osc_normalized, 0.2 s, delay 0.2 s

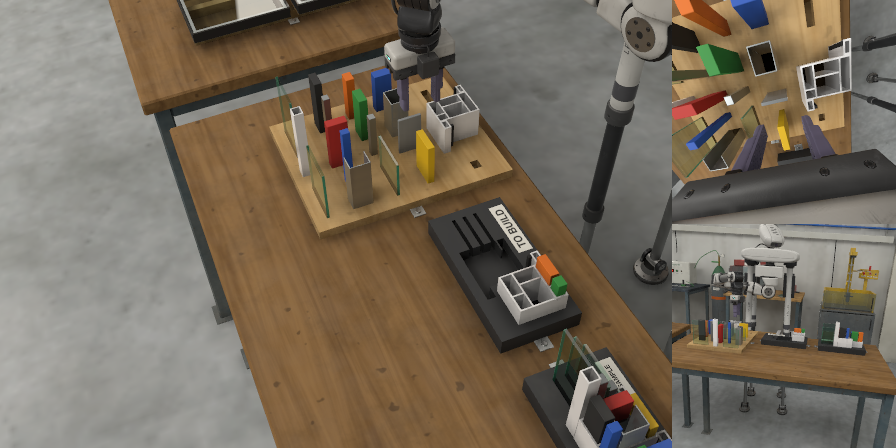R 618 -158 139, 0 0 -100, -99 12 0, 49. Base. Camera 1192 811 1071, -25 -62 -74, -89 45 -8

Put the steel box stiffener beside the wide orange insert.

[-0.004, -0.182, -0.126, 0.000, 0.000, 0.000, 0.11, 0.000, 0.000, 0.000]
